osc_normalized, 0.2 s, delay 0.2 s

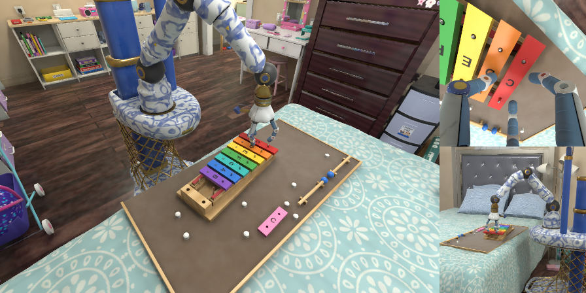R 493 195 92, 5 1 -100, -9 100 0, 63, tips 0 -39 147, 34 20 146, -34 20 146. Base. Camera 872 -377 597, -56 53 -64, 68 73 1

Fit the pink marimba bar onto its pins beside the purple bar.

[0.042, -0.038, 0.059, 0.000, -0.001, -0.029, 0.12, 0.000, 0.000, 0.000, 0.000, 0.000, 0.000, 0.000, 0.000, 0.000, 0.000, 0.000, 0.000]
